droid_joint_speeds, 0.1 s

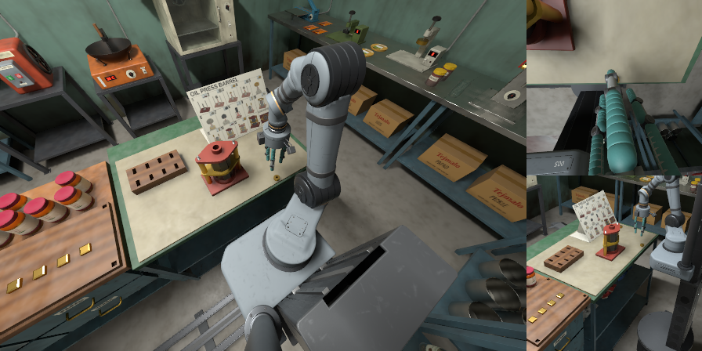R joints 65 -56 9 133 -11 45 -65, 376 -180 127, 1 1 -100, 69 -73 0, 52. Torso joints 725. Base. Camera -2 129 747, 46 -31 -83, -56 -83 0

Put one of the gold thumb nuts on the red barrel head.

[0.07, -0.12, 0.54, 0.30, 0.30, -1.04, -0.08, 0.61, 0.000, 0.000, 0.000, 0.00]
